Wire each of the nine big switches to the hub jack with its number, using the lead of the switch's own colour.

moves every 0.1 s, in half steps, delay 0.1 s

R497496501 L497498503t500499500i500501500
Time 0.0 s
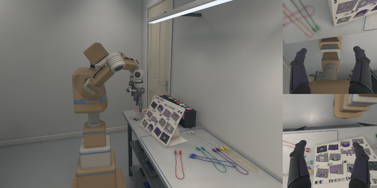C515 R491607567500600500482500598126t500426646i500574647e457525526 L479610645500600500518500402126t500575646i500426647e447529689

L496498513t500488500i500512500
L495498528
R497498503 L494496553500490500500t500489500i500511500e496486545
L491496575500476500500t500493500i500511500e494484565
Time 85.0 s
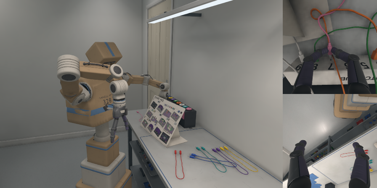C515 R469608464500600500540500592126t500426646i500574647e417524448 L546668660499600499472501596004t500511644i500490645e504580686

hold
hold
L499496502
L503494505
L507494504
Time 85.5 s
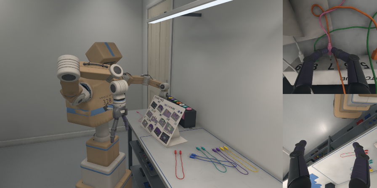C515 R469607464500600500540500592126t500426646i500574647e417524448 L546668660499600499472501596004t500511644i500490645e504580686

L508496502
L508496502
L508496502
L508498502
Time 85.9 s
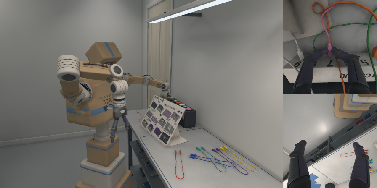C515 R469607464500600500540500592126t500426646i500574647e417524448 L548668661499600499472501596004t500511644i500490645e505580685

L508498502
L510496503e509494492
L511496504
L513496504
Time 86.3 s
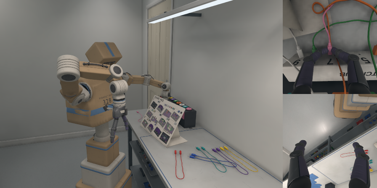C515 R468607464500600500540500592126t500426646i500574647e417524448 L550668662499600499472501596004t500511644i500490645e506580684

L513498504
L517498505
L517498505
L519498506
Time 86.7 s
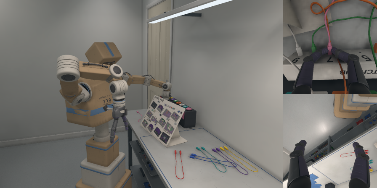C515 R468608464500600500540500592126t500426646i500574647e418524448 L551668662498600499472500596004t500510644i500490645e508580683

L521498507
L523498507501498496500
L501500503500500500500
L499500502499500497500
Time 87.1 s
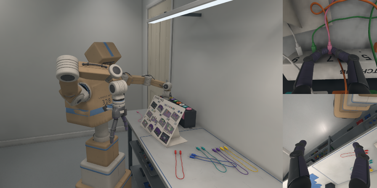C515 R468608464500600500540500592126t500426646i500574647e418524448 L551667662497600499472500596004t500511644i500490645e509581682

hold
hold
hold
hold
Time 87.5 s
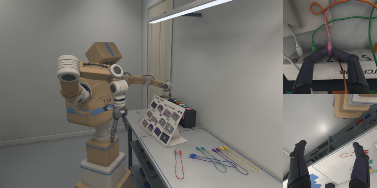C515 R468608464500600500540500592126t500426646i500574647e418524448 L551668662498600499472501596004t500510644i500490645e508580683

L500498500501498496500t500468479i500545464
L498496499t500477487i500534477
L497484501t500494498i500511495
L497468503t500506502i500494501e498478506
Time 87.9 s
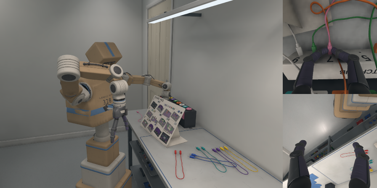C515 R469608464500600500540500592126t500426646i500574647e418524448 L551667662499600499472500596004t500511644i500490645e507580683

L494452505499500496500t500507502i500493501e494472513
L490446505499500496500t500511503i500489503e486472517
L485442508498500493500t500507501i500494501
L482440511497496491500i500498501
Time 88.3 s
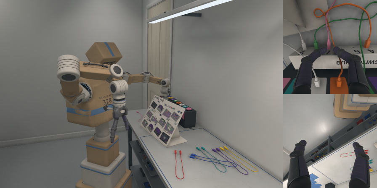C515 R469607464500600500540500592126t500426646i500574647e417524448 L550658663502600499472502596018t500519646i500484646e505575687

L472440523498486487500
L463444532497476484500
L456456539497468482500t500499500i500501500
L452470546498460480500t500497500
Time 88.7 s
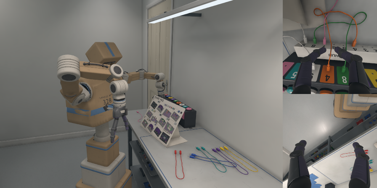C515 R469607464500600500540500592126t500426646i500574647e417524448 L544646669514599498460508591022t500521646i500482647e493569696

L444484550500450481500
L439492554501440484500e419468525
L435498559504432487500e432466516
L432502562506424489500e447468508
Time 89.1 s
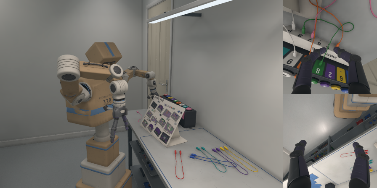C515 R469607464500600500540500592126t500426646i500574647e418524448 L532643681526596507428514568019t500518646i500483647e474563704

L431504564501420496500e464464501
L433502565497420501500e476460497
L436502564494424506500e483464495
L435502565491428510500
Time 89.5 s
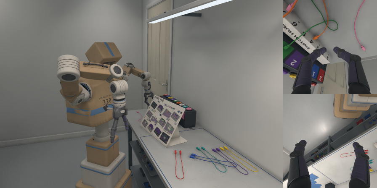C515 R469607464500600500540500592126t500426646i500574647e418524448 L518644695519596522403516516018t500518646i500483647e464555704

L431504571484430512500
L429504572478438510500
L425508571477448507500
L423516566478460503500
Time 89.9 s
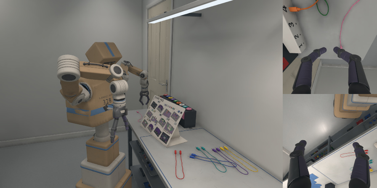C515 R469607464500600500540500592126t500426646i500574647e418524448 L502646710502599514406507466018t500518646i500483647e456550704

L426530554482478503500
L438540537489494501500
L459538523494500500500
L479526512
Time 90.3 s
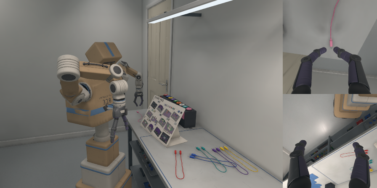C515 R469607464500600500540500592126t500426646i500574647e418525448 L488654721499600502412500452018t500518646i500483647e448550703

L490510505
L496500501e497506501
Le496506501
hold
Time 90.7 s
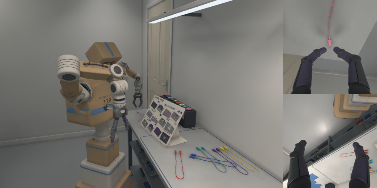C515 R469607464500600500540500592126t500426646i500574647e418524448 L486656722499600501412500452018t500518646i500483647e447552704

hold
L498508499500498500500
L498520499
L498530499498498499500
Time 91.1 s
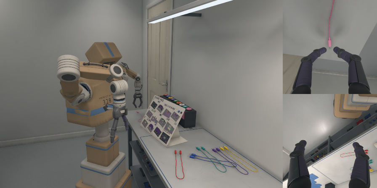C515 R469607464500600500540500592126t500426646i500574647e418525448 L486658722499600501412500452018t500518646i500483647e448553704

L500538500499498497500
L500540500
L497538501
L498528499
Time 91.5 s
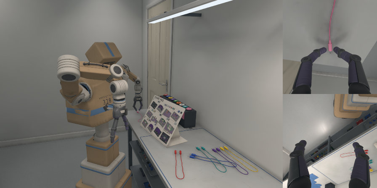C515 R469607464500600500540500592126t500426646i500574647e418525448 L487667722500600500413500451018t500518646i500483647e450558705

L498520499
L496510499
L496504499
hold
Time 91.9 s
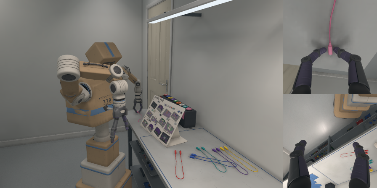C515 R469607464500600500540500592126t500426646i500574647e418525448 L487671722500600501413500451018t500518646i500483647e452561705

hold
L498502499t500495500i500505500
hold
Lt500495500i500505500
Lt500499500i500501500
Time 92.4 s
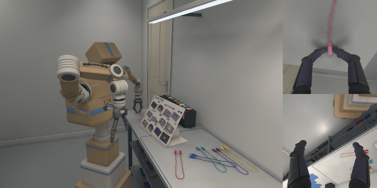C515 R468608464500600500540500592126t500426646i500574647e418525448 L487671722500600501413500451012t500515646i500486647e452561706

Lt500485493i500521490
Lt500473485i500537476
Lt500468480i500543468
Lt500470481
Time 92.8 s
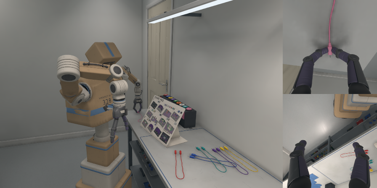C515 R469608464500600500540500592126t500426646i500574647e418525448 L486671722500600500413500451005t500511645i500490645e452561706

hold
hold
L498482499
L497462501
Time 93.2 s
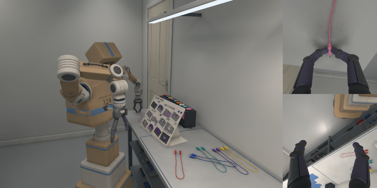C515 R469607464500600500540500592126t500426646i500574647e418525449 L487671722500600501413500451004t500510644i500490645e452561706

L492434504500502500500
L491412508498506499500
L489396515498518499500
L486392523500530500500
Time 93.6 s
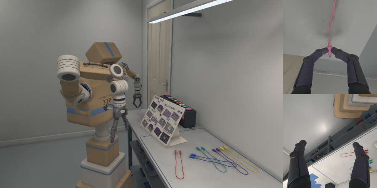C515 R469607464500600500540500592126t500426646i500574647e418525448 L485656724500600500411500454004t500510644i500490645e448553704

L486398523500532500500
L489412522498526499500
L491440516498516499500
L493462510500508500500
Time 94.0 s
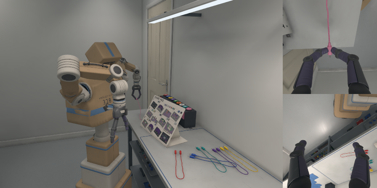C515 R469607464500600500540500592126t500426646i500574647e418525449 L483636729501600500404500473004t500510644i500490645e444540699

L496480505500504500500
hold
hold
hold
L496496499
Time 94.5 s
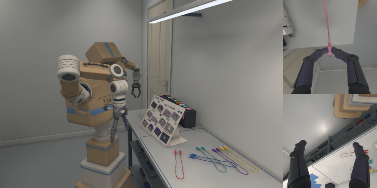C515 R469607464500600500540500592126t500426646i500574647e418525448 L483633730500600500403500476004t500510644i500490645e444538698

B505497493
B513492479
B521487465
B528483453
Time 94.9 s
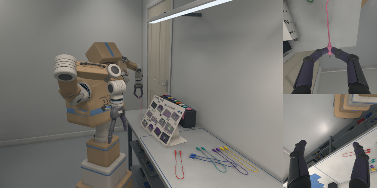C515 R466607460500600500544500590126t500426646i500574647e416525446 L492633724501600499402501480004t500510644i500490645e450538695

B535478443
B539474434
B542472429
B543472429
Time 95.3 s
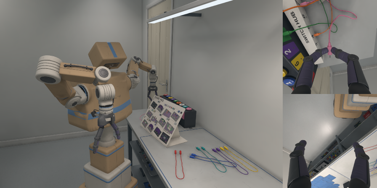C515 R455607437500600500559500581126t500426646i500574647e404525434 L529633692500600499400500499004t500510644i500490645e479537674

B542473430
B539475435
B535477441
Li500543468 B527482454
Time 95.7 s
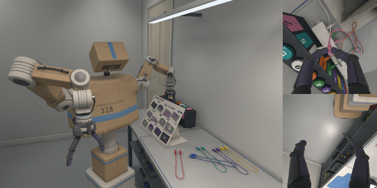C515 R438608415500600500574500567126t500426646i500574647e387525423 L563632649500600500402500519004t500510644i500490645e511538641

B520488466
B512493480
hold
hold
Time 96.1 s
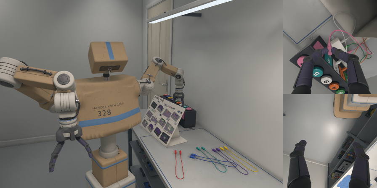C515 R429608406500600500580500560126t500426646i500574647e377525419 L574632629500600500404500528004t500510644i500490645e524538622

hold
hold
hold
hold
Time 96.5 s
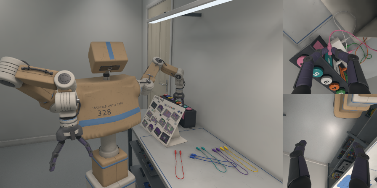C515 R429607407500600500580500560126t500426646i500574647e377525418 L574633630500600500404500528004t500510644i500490645e525538621

hold
hold
hold
hold
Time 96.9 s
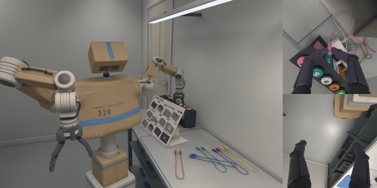C515 R429607407500600500580500560126t500426646i500574647e377525418 L574633630500600500404500528004t500510644i500490645e525538621

hold
hold
hold
hold
